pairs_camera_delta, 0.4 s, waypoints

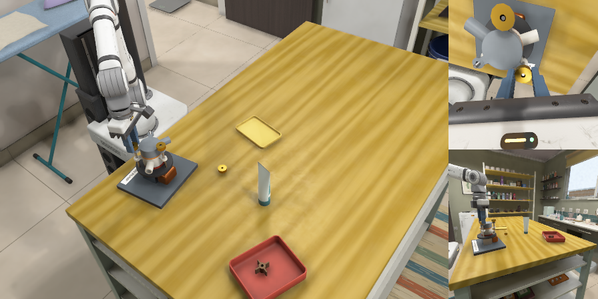R -271 -14 1266, 8 71 69, -28 69 -67, 27. Camera 1025, -7 -71 -70

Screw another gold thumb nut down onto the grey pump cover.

position x=+0 y=-1 z=-1 rotation rx=+3.5 ry=+32.8 rz=+32.2 grip=-27
